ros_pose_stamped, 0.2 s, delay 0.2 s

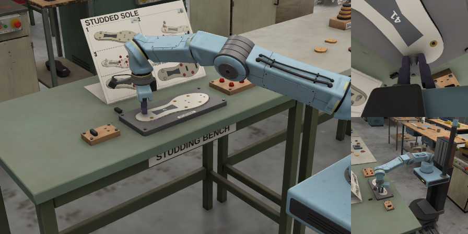R 721 275 919, 0 0 -100, -88 47 0, 16. Base. Camera -480 1065 1608, 71 -54 -45, -62 -79 -3
pose: {position: {x: 0.7205, y: 0.2748, z: 0.9190}, orientation: {x: 0.513, y: -0.858, z: 0.000, w: 0.001}}
gripper: {position: 0.0155}
base: {forward: 0.0000, left: 0.0000, turn_left: 0.000}

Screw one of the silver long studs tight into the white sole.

pose: {position: {x: 0.7213, y: 0.2755, z: 0.9190}, orientation: {x: 0.513, y: -0.858, z: 0.000, w: 0.001}}
gripper: {position: 0.0257}
base: {forward: 0.0000, left: 0.0001, turn_left: 0.000}
